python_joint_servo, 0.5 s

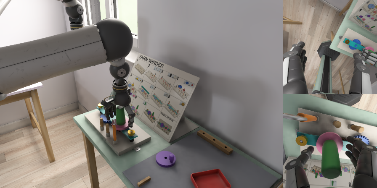R joints 103 15 -116 93 -65 13 55, 531 -52 883, -2 3 -100, -38 92 4, 90, tips 0 -54 145, 23 53 147, 0 53 147, -23 52 147. L joints 138 43 -127 115 -75 30 -89, 478 256 1069, 0 0 -100, 44 -90 0, 126, tips 0 76 145, 23 -74 147, 0 -74 147, -23 -74 147. Torso joints 715. Base. Camera 215 -770 1422, 45 76 -47, 86 -51 -1
right.servo_j([1.801, 0.265, -2.022, 1.621, -1.142, 0.223, 0.963])
right.gripper.move(0.090)
right.move_thumb(0.000, -0.054, 0.145)
right.move_index(0.023, 0.053, 0.147)
right.move_middle(0.000, 0.053, 0.147)
right.move_ring(-0.023, 0.052, 0.147)
left.servo_j([2.409, 0.756, -2.214, 2.003, -1.314, 0.517, -1.562])
left.gripper.move(0.126)
left.move_thumb(0.000, 0.076, 0.145)
left.move_index(0.023, -0.074, 0.147)
left.move_middle(0.000, -0.074, 0.147)
left.move_ring(-0.023, -0.074, 0.147)
torso.move(0.715)
base.move(0.000, 0.000, 0.000)

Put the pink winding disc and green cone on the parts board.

right.servo_j([1.774, 0.261, -2.032, 1.610, -1.127, 0.200, 0.957])
right.gripper.move(0.085)
right.move_thumb(0.000, -0.051, 0.145)
right.move_index(0.023, 0.050, 0.147)
right.move_middle(0.000, 0.050, 0.147)
right.move_ring(-0.023, 0.048, 0.147)
left.servo_j([2.408, 0.755, -2.214, 2.001, -1.314, 0.517, -1.563])
